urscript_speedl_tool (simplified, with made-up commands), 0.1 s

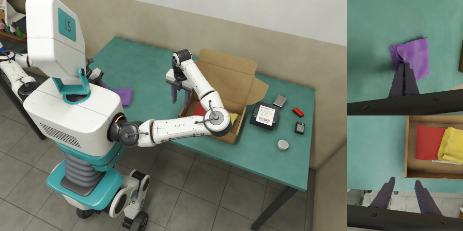R 37 845 768, 0 100 0, 87 0 -49, 52. L -347 992 967, 61 79 -6, 79 -61 -8, 3. Base. Camera 1018, 0 77 63, 100 -1 0

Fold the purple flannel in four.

right: speedl(in_tool([0.000, 0.000, 0.000, 0.00, 0.00, 0.00]), a=5)
right: rq_move(152)
left: speedl(in_tool([0.000, 0.032, 0.001, -0.02, 0.02, 0.02]), a=5)
left: rq_move(216)
set_base([0.000, 0.000, 0.00])
